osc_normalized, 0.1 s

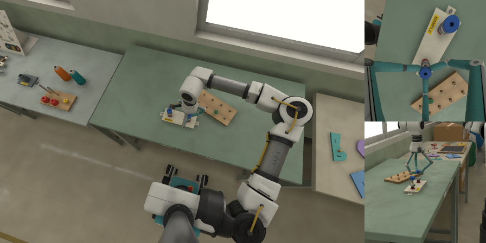R 439 77 950, 0 0 -100, 100 -9 0, 24, tips 0 -17 167, 15 9 167, -16 10 167. Camera 95 12 1803, 34 10 -93, 28 -96 0

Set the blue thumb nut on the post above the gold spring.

[-0.002, 0.000, 0.000, -0.001, 0.001, -0.353, 0.90, 0.000, 0.000, 0.000, 0.000, 0.000, 0.000, 0.000, 0.000, 0.000]
